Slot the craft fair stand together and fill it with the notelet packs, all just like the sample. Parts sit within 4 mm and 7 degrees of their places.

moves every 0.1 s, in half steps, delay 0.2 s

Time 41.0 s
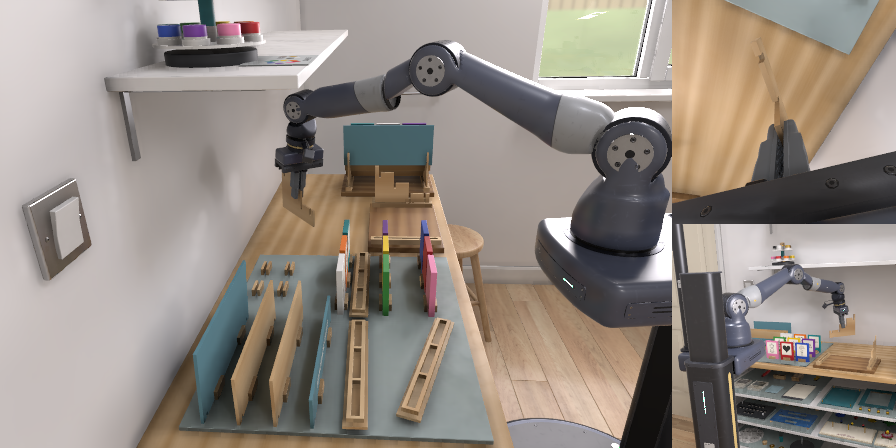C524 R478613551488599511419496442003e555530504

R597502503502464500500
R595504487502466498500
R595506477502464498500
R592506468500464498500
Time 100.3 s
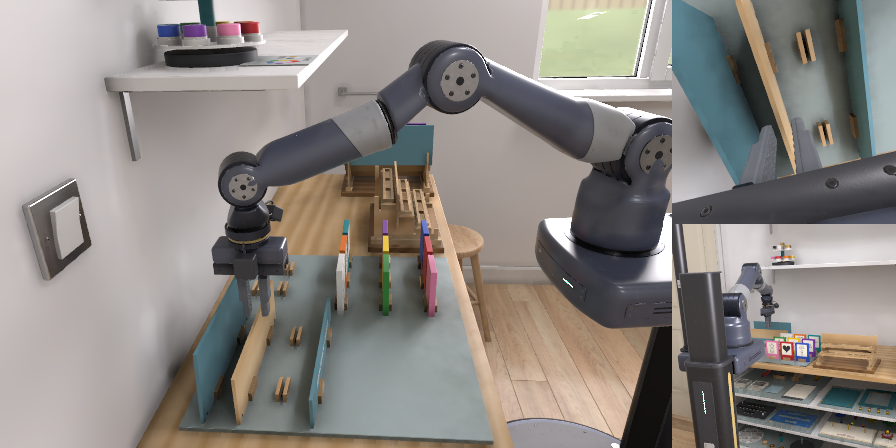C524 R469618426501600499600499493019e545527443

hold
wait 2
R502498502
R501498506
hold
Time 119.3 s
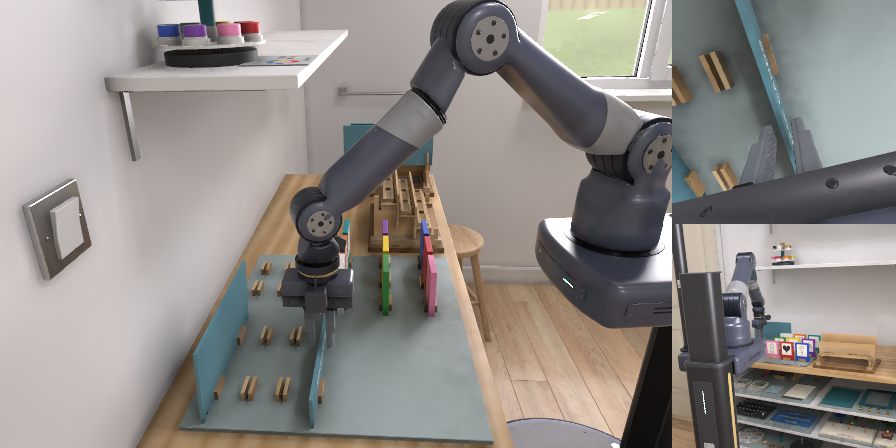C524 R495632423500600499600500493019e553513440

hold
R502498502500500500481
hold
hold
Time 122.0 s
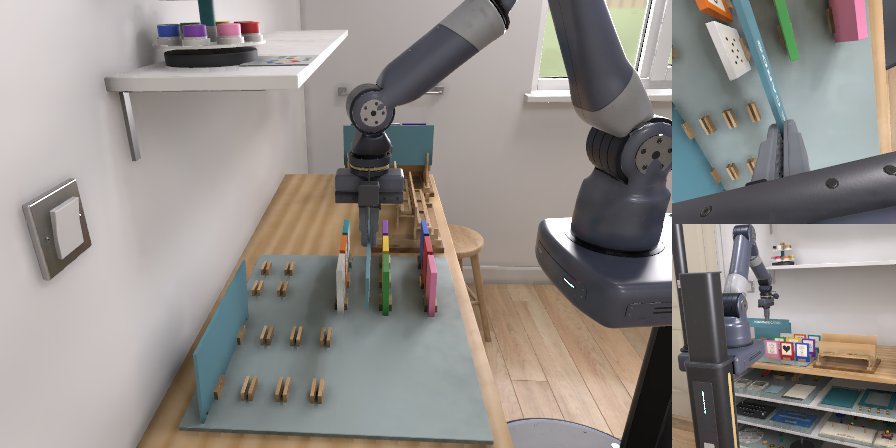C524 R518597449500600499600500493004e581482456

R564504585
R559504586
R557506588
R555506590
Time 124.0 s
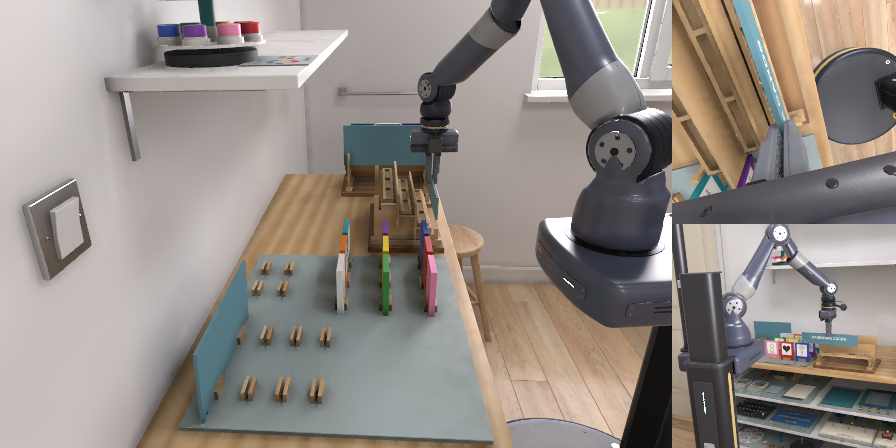C524 R561607552500600499600500493004e597488506

R506534541
R503524521
R501512506
hold
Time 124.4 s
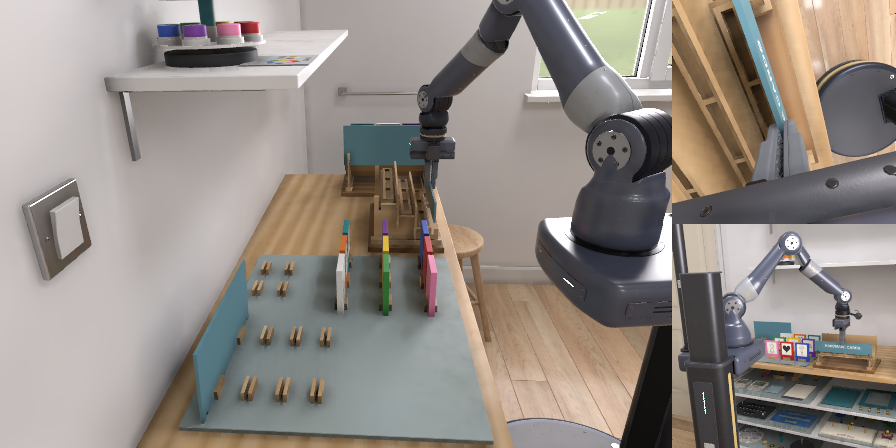C524 R563616567500600499600500493004e595497517

R500498498
hold
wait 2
R499498496
hold
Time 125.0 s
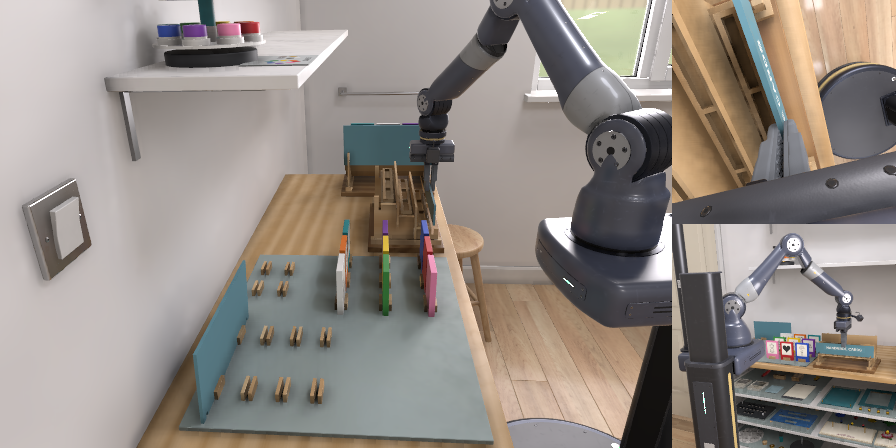C524 R563617568500600499600500493004e595498518

hold
R500500498
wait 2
R500500498
R500504498
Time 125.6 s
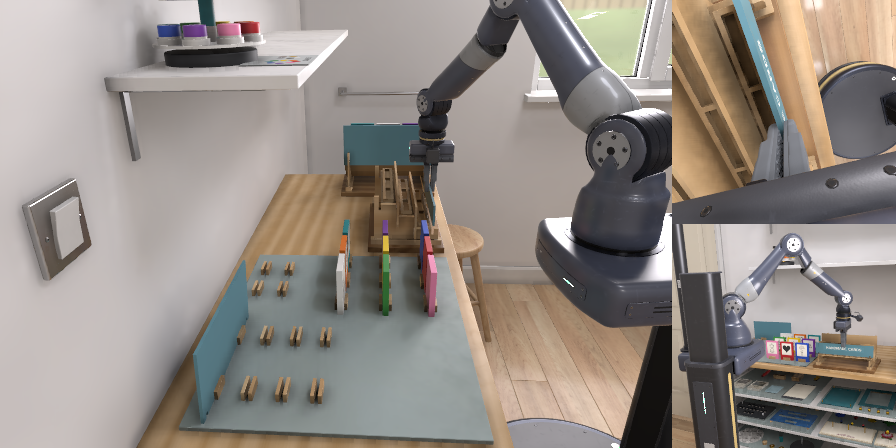C524 R563617568500600499600500493004e595498518

R502508500
R502510500
R500510498
R500508498
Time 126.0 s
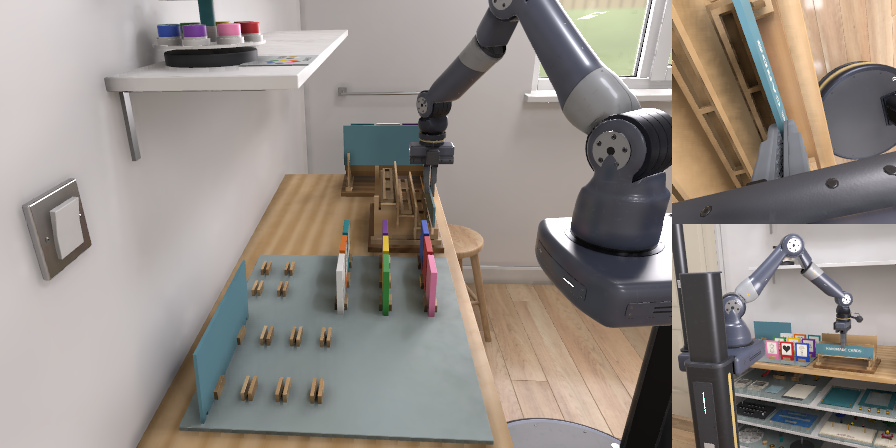C524 R563619568500600499600500493004e594499519

R500508498
R500508500
R500508498
R500510498
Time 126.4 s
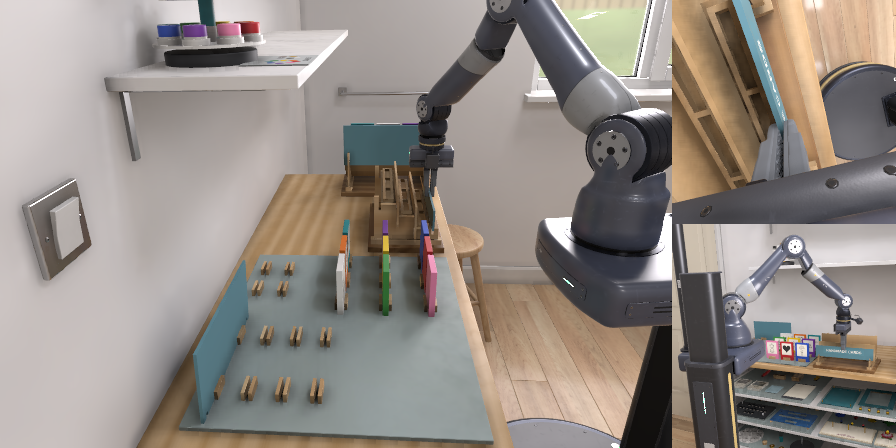C524 R563621568500600499600500493004e594500519

R502512498
R502512498
R500510498
R500510498
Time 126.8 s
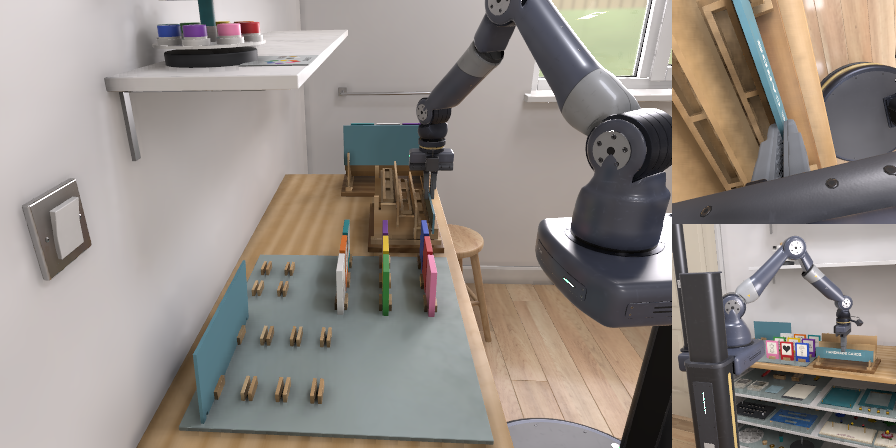C524 R563623568499600499600501492004e593501520

R500512498
R500512498
R500510498
R500508498
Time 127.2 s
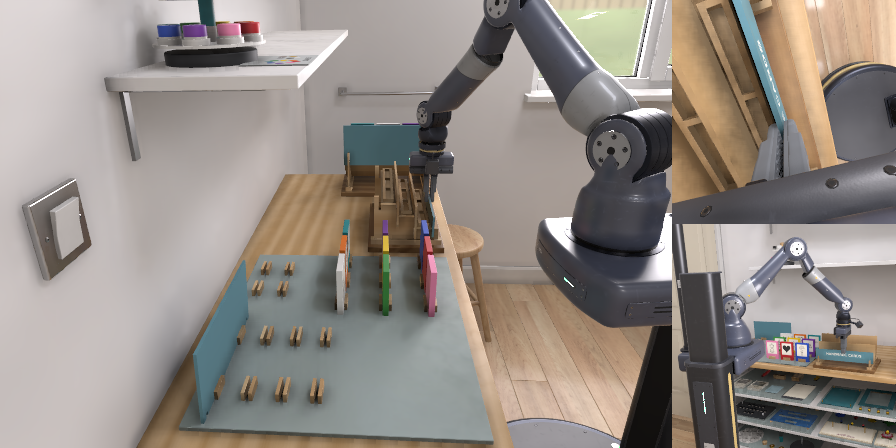C524 R563625568499600499600501492004e593503521

R500506500
hold
hold
hold
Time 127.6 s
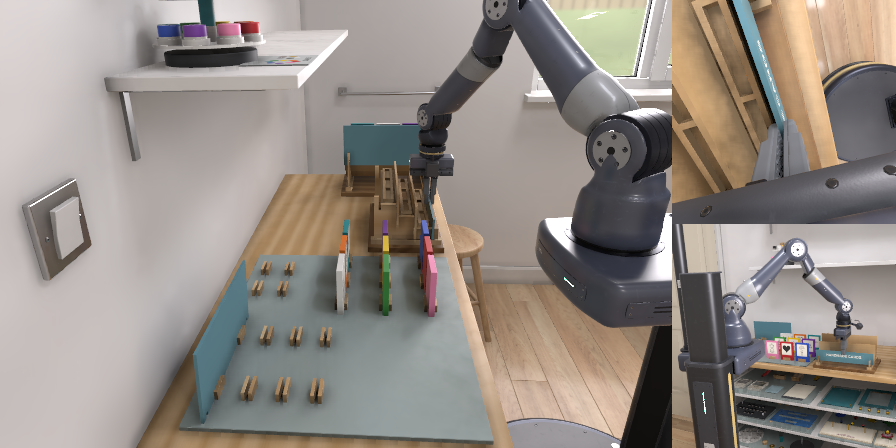C524 R563626568499600499600501492004e593504522

R500506498
R500510498503500496500
R501514496
R503518496
R503518496
hold
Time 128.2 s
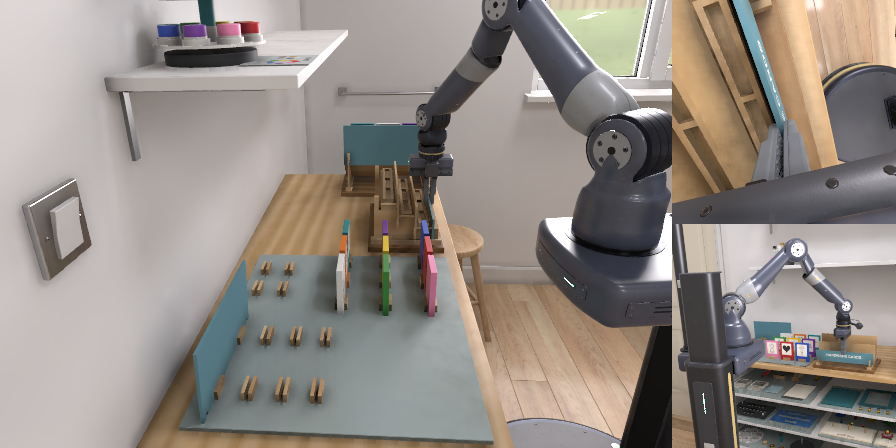C524 R563627568500600500600500492004e592504522

hold
R503520496
R503522496
R503524496
R505526495
hold
R505526495499500496500
hold
R505526495498500498500
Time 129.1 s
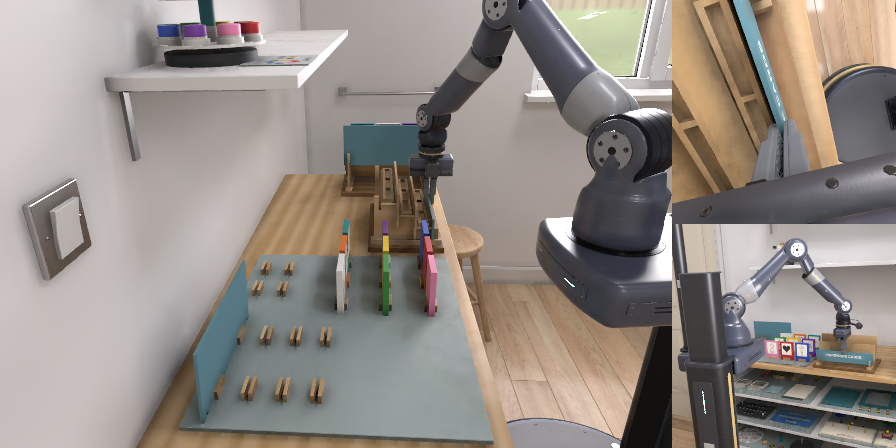C524 R563627568500600501600500492004e592504522

hold
hold
R503506496
R502488498
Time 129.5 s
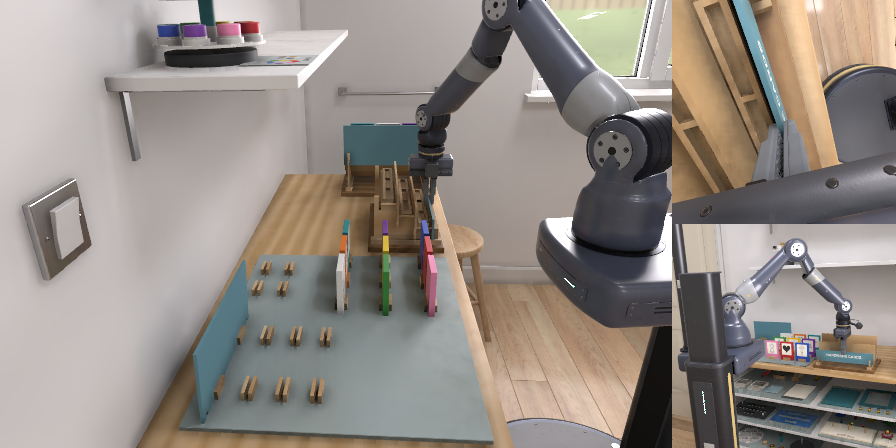C524 R563627568500600500600500492004e592504522

R502480498
R500480498498500500500
hold
hold
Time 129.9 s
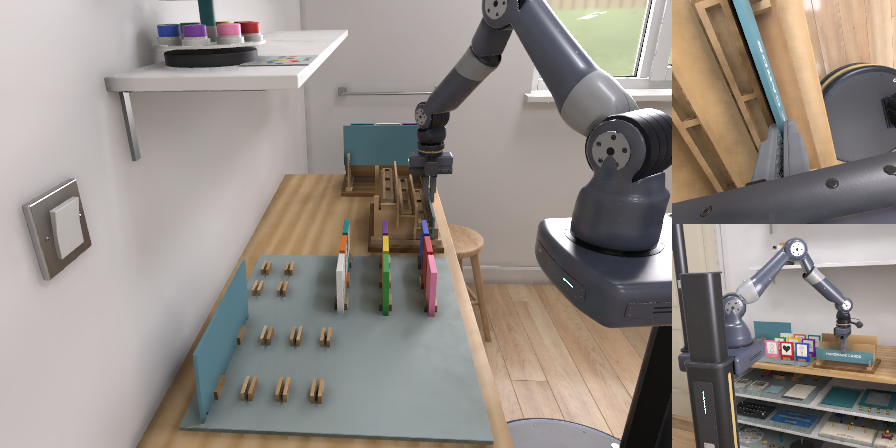C524 R563625568501600499600499492004e592503521

hold
R502492500
R502484500
R502478500
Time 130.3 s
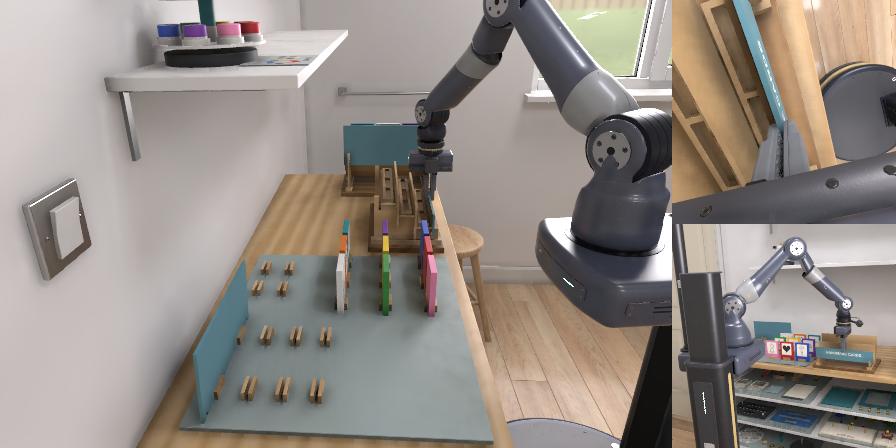C524 R563624568501600499600499492004e593502521

R502474498
R500476498
R500482498
R500490498
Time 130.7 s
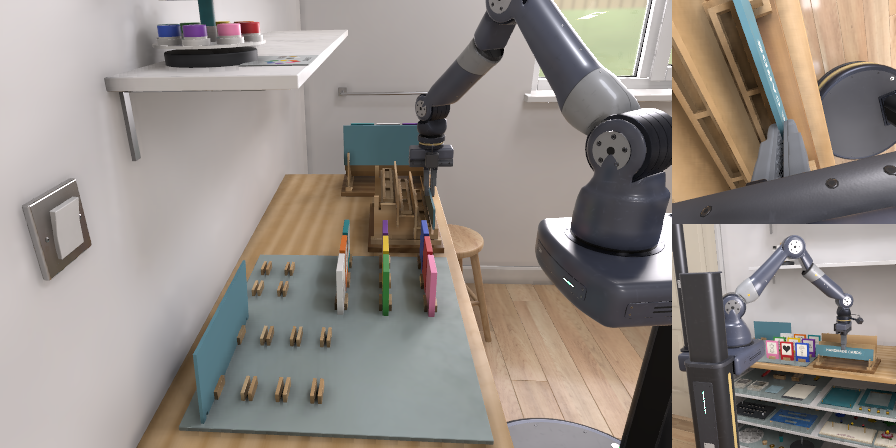C524 R563620568501600499600499492004e594500519

hold
hold
hold
hold
R502502498502500500500
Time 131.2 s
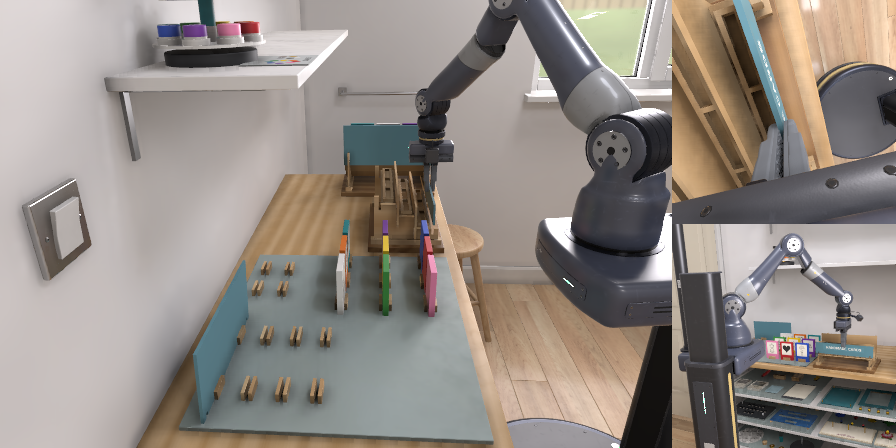C524 R563617568501600499600499492004e594499518

R502506498502500502500
R502510498502500502500
R502510500
R500510500
hold
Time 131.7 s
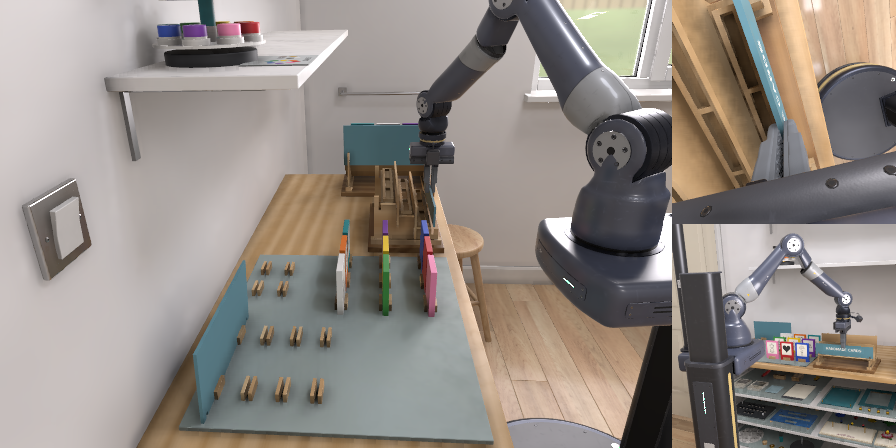C524 R563619568500600500600500492004e594499518

R498502500
R498502500
R500504498
R500506498
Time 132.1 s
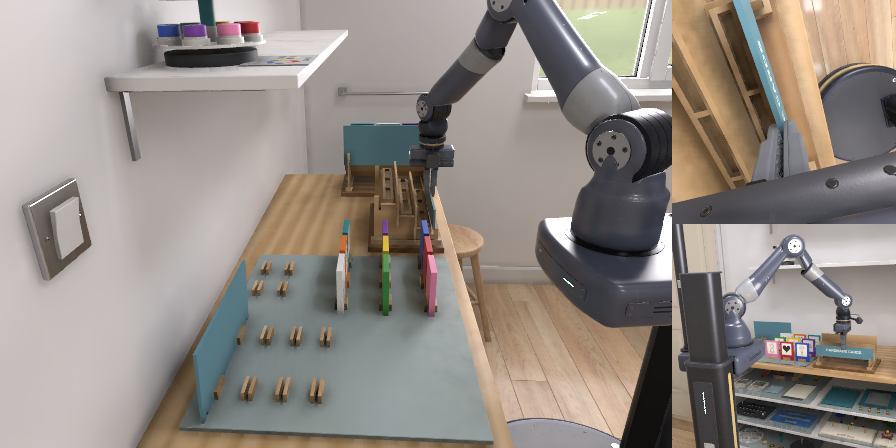C524 R563620568500600500600500492004e594500519

R500508498
R500508498
R500510498
R500512498
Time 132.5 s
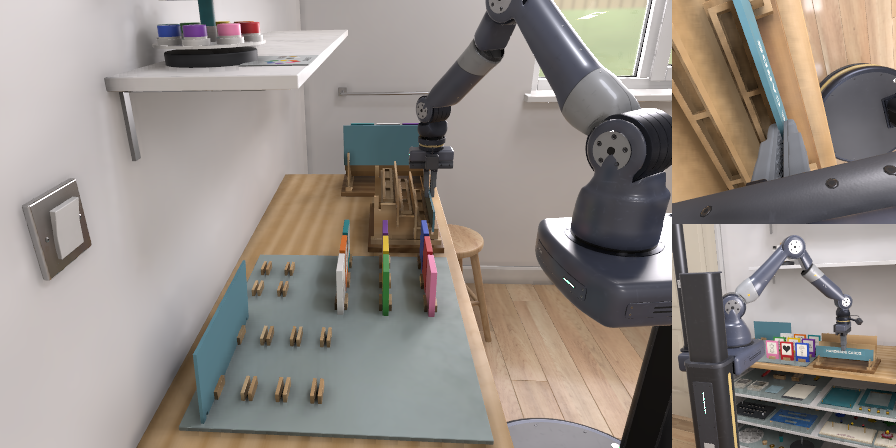C524 R563622568500600500600500492004e593501520

R500512498
R500512498
R500512498
R500512498
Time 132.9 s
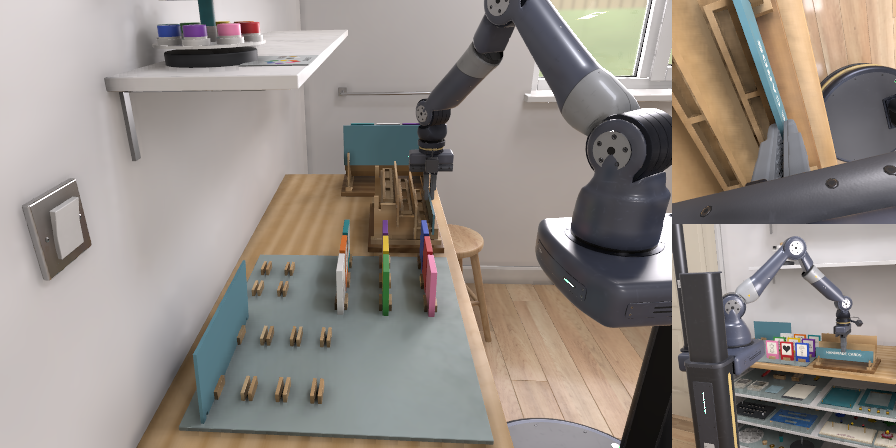C524 R563624568500600500600500492004e593502520

R502510498
R502510498
R500508498
hold
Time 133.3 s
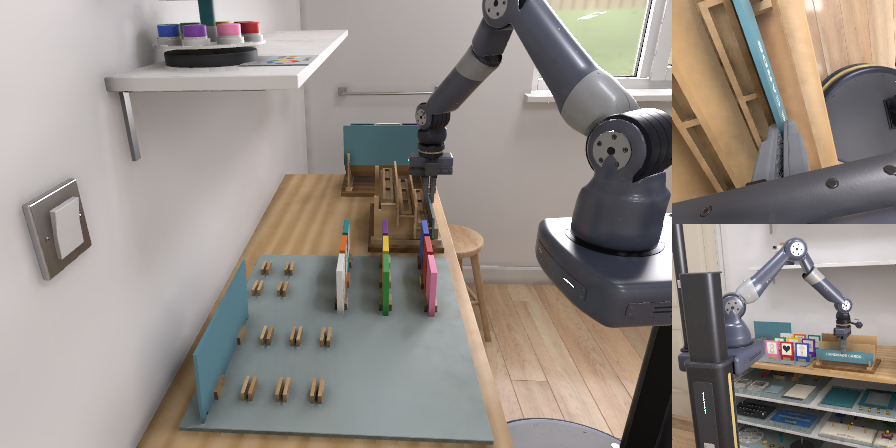C524 R563626568500600500600500492004e592503521

hold
R500498498
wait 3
R500500500500500500510
R500500500500500500509
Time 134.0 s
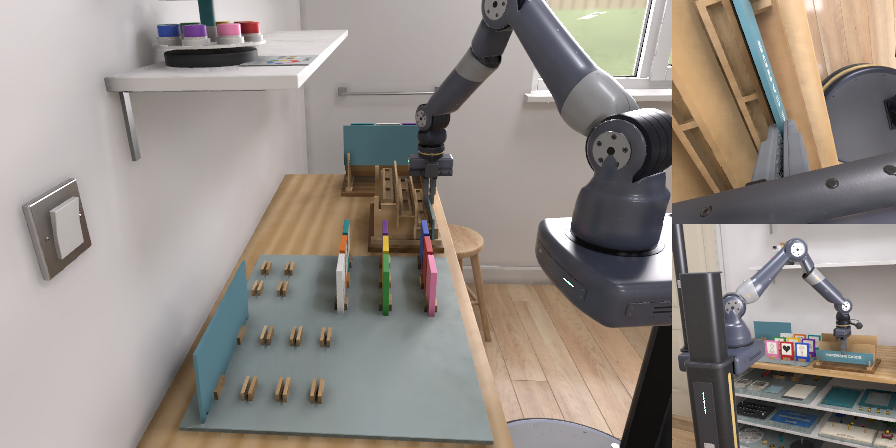C524 R563626568500600500600500492004e592503521

hold
hold
R502498498
hold
hold
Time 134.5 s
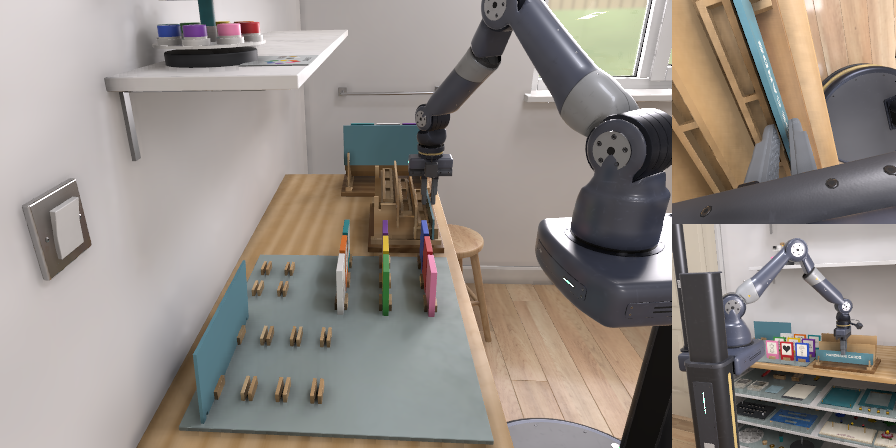C524 R563627568500600500600500492013e592504522

R500492498
R500482498
R500470498
R500462498
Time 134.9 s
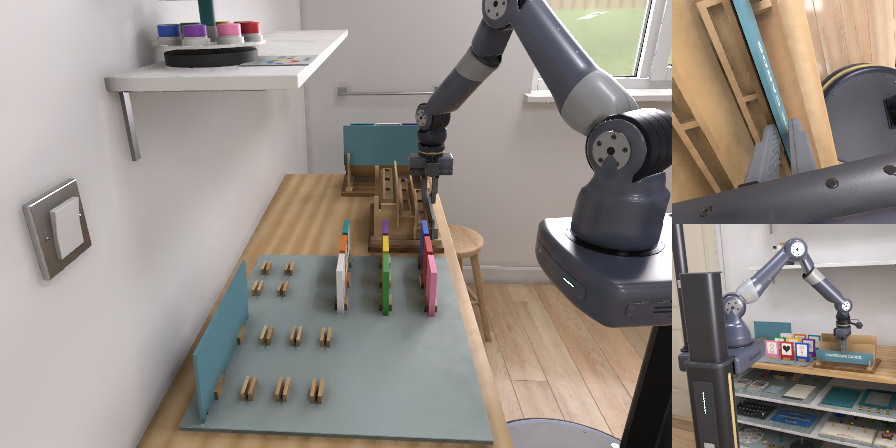C524 R563625568500600500600500492013e592503521

R497454495
R492450489500500502517
R478448470
R465450452
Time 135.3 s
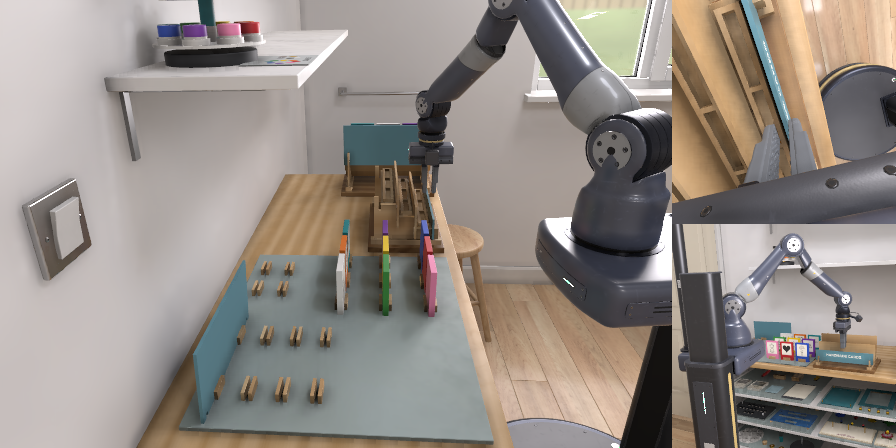C524 R562617568500600500600500492014e594499518

R450454433498500500500
R441458424496500501500
R436468417494500501500
R436478417494500501500
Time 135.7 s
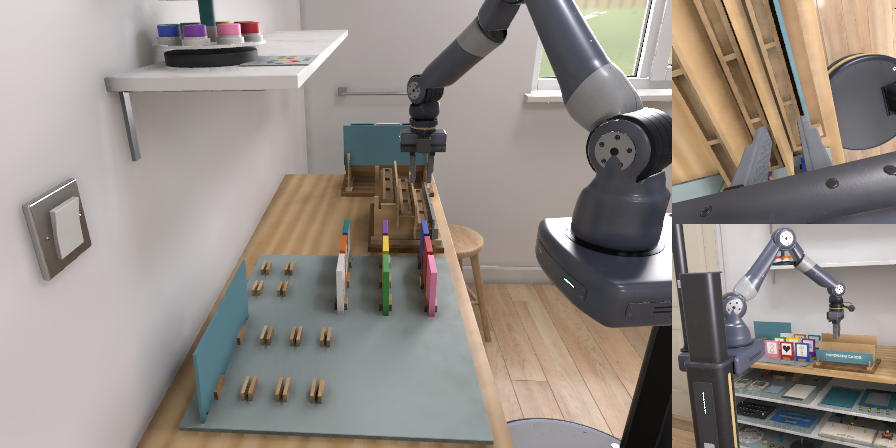C524 R554607556499600499600501492030e593491509

R436488417494500501500
R436496415
R436506417495500503500
R436514417493500503500
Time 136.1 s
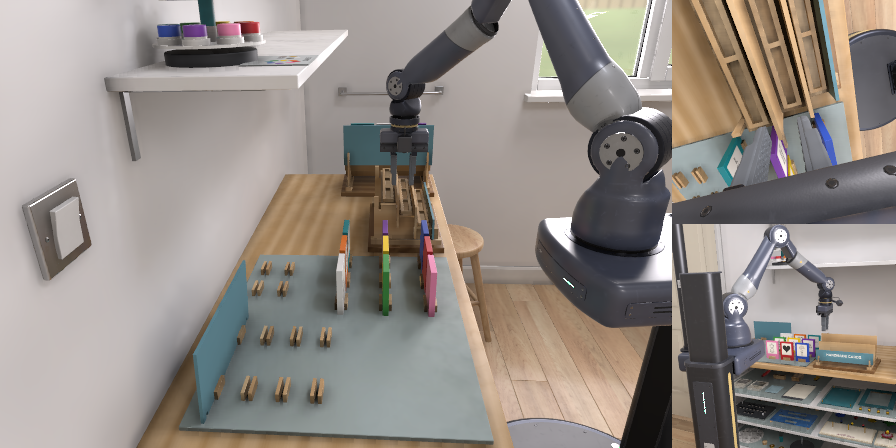C524 R540602538499600495600501492030e588488499

R436520417493500503500
R436524417494500501500
R436526415494500501500
R436528417495500503500
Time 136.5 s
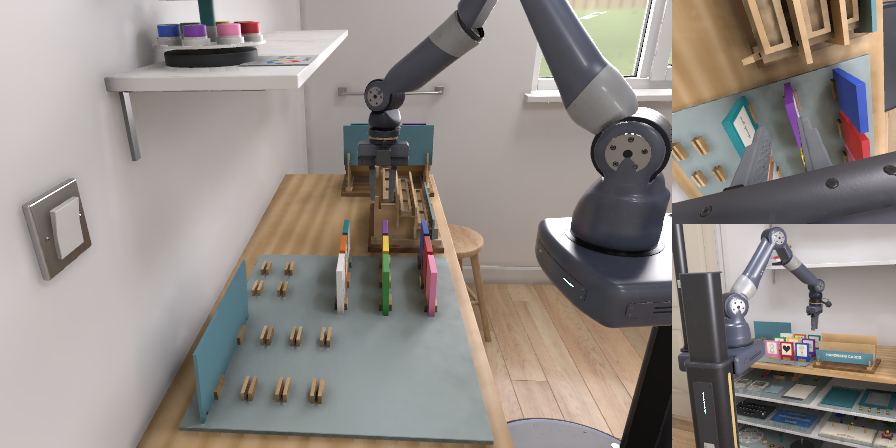C524 R526606519498600492600502492030e581489492

R436526417495500503500
R436524417493500503500
R438520417
R438514417496500501500
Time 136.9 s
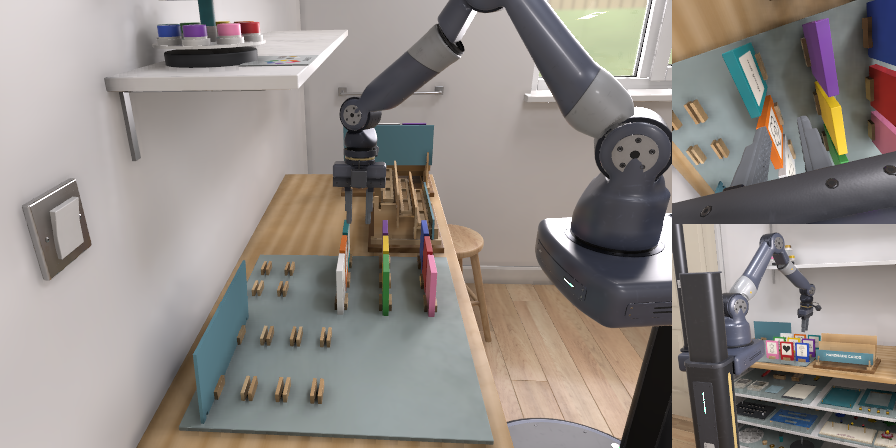C524 R512612501497599488600502492030e571494486

R436508417493498503500
R438500419493498503500
R436494417493500503500
R438488417
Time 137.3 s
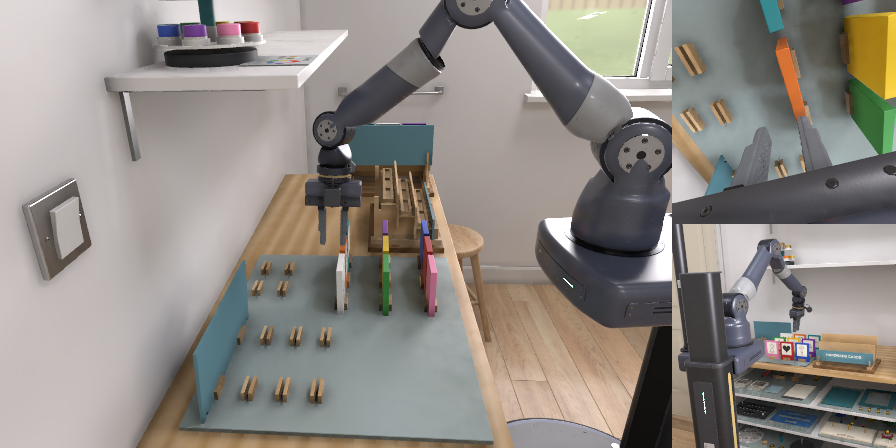C524 R498615482496599484600503493030e563500478

R438484419495500503500
R438482419493500503500
R436480417494500501500
R438480419494500501500
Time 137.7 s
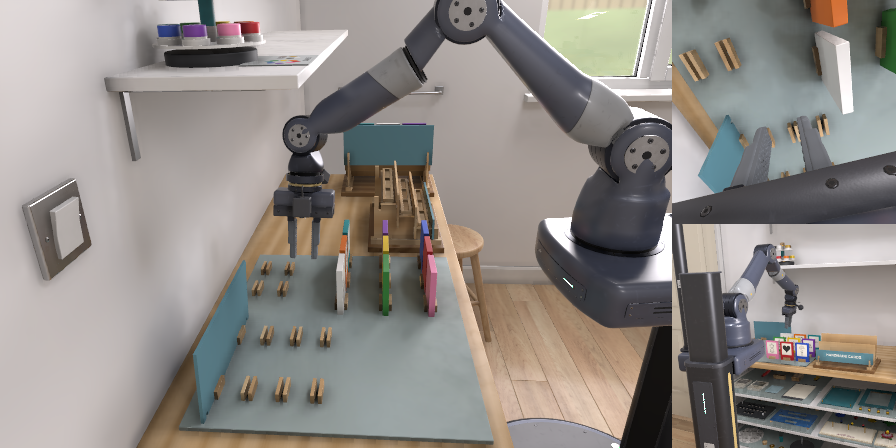C524 R484612464495598481600504493030e557505469

R438482419493500503500
R438484417493500503500
R438486417
R440488422496500501500
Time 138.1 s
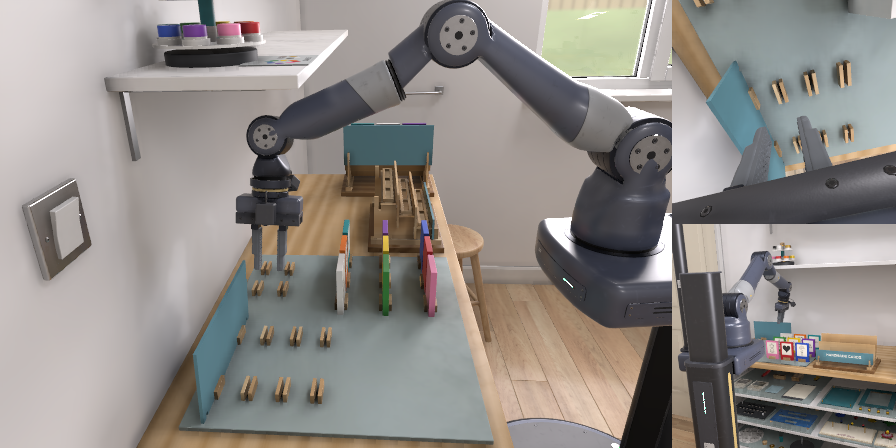C524 R470609446494597477600504493030e551513461

R448492433
R458496447498500502500
R473498465
R486500484498500502500
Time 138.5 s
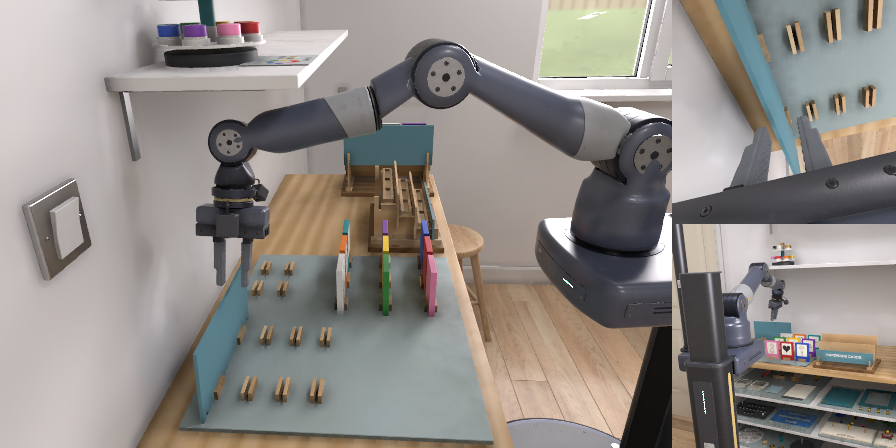C524 R458607429494597475600504493030e544527453

R497498495
hold
hold
R502498502
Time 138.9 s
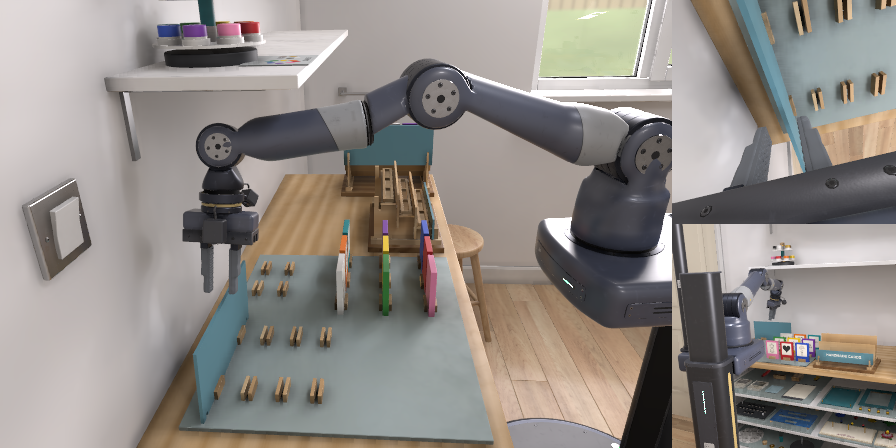C524 R455607426494596474600505493030e542534451

R502502502
R501524504
R503548505
R504554503500500502500
R502544502
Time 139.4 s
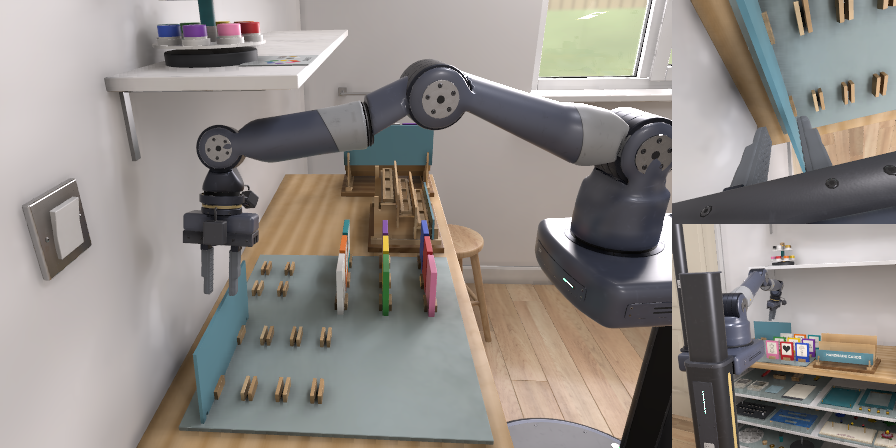C524 R455609426493596474600505493030e542535451

R502530502
R502520502
R502510500
hold
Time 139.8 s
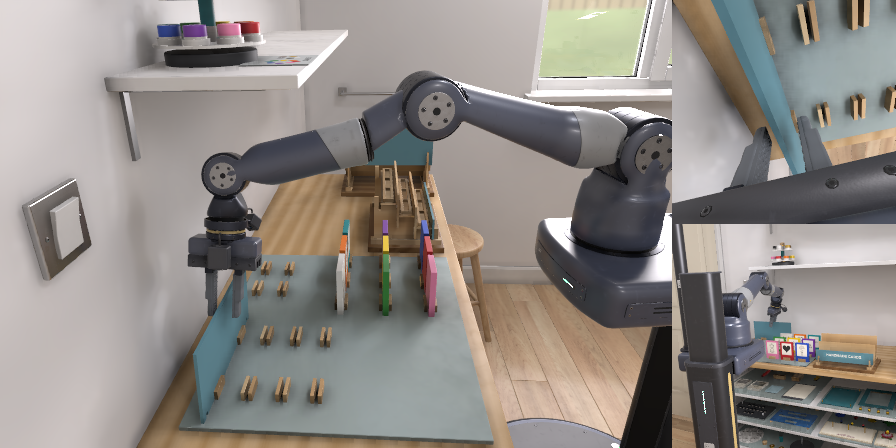C524 R455619426493596473600506493030e541539451

hold
R502498502500500500470
hold
hold
